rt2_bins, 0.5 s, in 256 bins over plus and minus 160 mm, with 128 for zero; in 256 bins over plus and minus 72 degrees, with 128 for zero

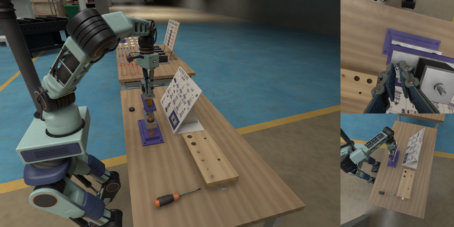R 405 111 299, 0 0 -100, -47 88 0, 10. Base. Camera 278 -740 699, 22 82 -53, 96 -26 0

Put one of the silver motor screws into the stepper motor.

0 128 128 120 128 128 128 255 128 128 128
